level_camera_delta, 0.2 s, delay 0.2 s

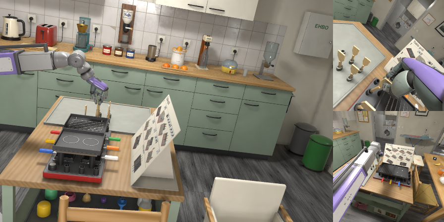R -244 536 1441, 0 100 0, 98 0 22, 0, tips 15 40 122, 24 57 122, 7 53 123, -8 29 65, -17 31 57. Base. Camera 1580, 6 34 94, 99 -17 0

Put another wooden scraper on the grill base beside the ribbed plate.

R500516500501494499501t500508497i499496499m499495497r500500498l501500501 B500500500
